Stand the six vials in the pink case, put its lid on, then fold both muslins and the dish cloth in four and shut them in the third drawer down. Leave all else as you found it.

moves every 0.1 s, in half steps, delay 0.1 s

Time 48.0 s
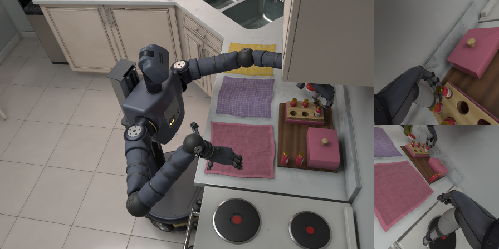C550 R510776427500600500599500516096t515488623i521606624m504606625r487607622l472604602e429772388 L627793507501600500418500558011t514469624i523440625m506445624r490457556l478458551e550765572

L500512500
L500510500
L500510500
L498510500
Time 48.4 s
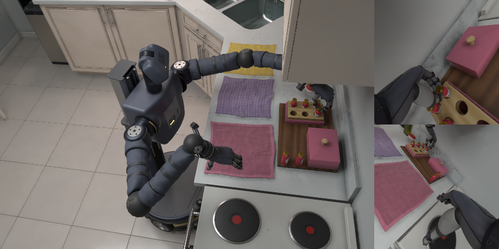C550 R510777427500600500599500516096t515488623i521606624m504606625r487607622l472604602e429772388 L627796507500600500418500558011t514469624i523440625m506445624r490457556l478458551e550767573

L498510500
L500508500
L500506500
L500504500
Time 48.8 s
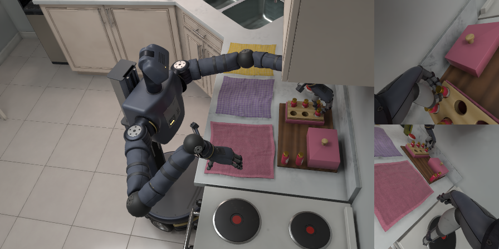C550 R510777427500600500599500516096t515488623i521606624m504606625r487607622l472604602e429772388 L627798507501600500418500558011t514469624i523440625m506445624r490457556l478458551e550768574

Li498511496m500501500
hold
Lt503488496
Lt503486496
